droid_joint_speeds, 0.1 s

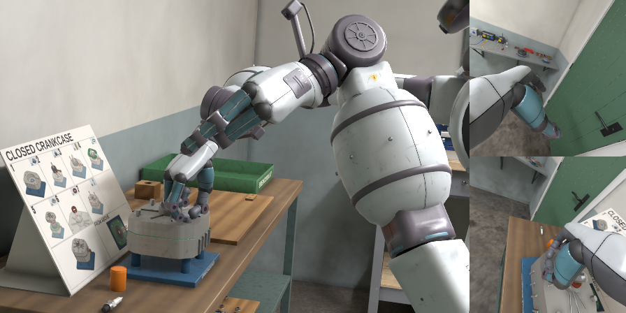R joints 118 28 -95 106 76 -50 24, 678 131 984, -1 0 -100, 51 86 0, 0, tips 24 44 132, 27 70 136, 9 55 88. L joints 37 55 33 139 24 -115 108, 532 589 1232, 79 5 -61, 9 -100 4, 68, tips 21 2 153, 21 -118 155, 9 -54 93. Torso joints 440. Base. Camera 272 1553 1380, 21 -96 -17, -97 -23 7

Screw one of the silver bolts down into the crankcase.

[0.00, -0.11, 0.02, 0.26, -0.90, -0.75, 1.80, 1.00, 0.000, 0.000, 0.000, 0.000, -0.011, -0.011, 0.000, 0.000, 0.000, 0.00, 0.00, -0.01, 0.00, 0.00, 0.00, 0.00, 0.43, 0.000, 0.000, 0.000, 0.000, 0.000, 0.000, 0.000, 0.000, 0.000, 0.000, 0.000, 0.000, 0.00]
